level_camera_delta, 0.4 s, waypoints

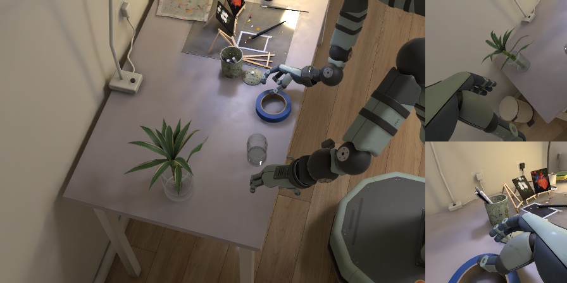R 100 1523 1100, -79 48 -39, -45 -1 89, 35, tips 13 15 104, 20 63 105, 5 63 105, -8 34 56. L 88 1256 617, 0 100 0, 96 0 -29, 81, tips 13 10 103, 18 -89 104, 3 -89 105, -11 -90 102. Camera 1582, -4 86 51, 100 5 0

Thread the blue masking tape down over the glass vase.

R497544501499500499501t500500500i500500500m500500500r500500500 L500500500
